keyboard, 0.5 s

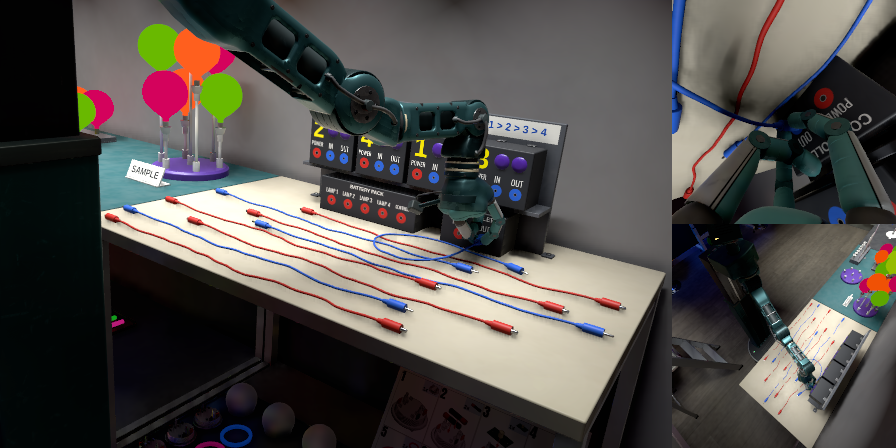R 299 337 1050, 42 83 36, 45 -54 71, 21, tips 0 30 106, 12 7 150, -11 6 149. Base. Camera 367, 2 29 96, 100 -8 0

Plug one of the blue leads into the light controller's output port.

> a5 s7 x1
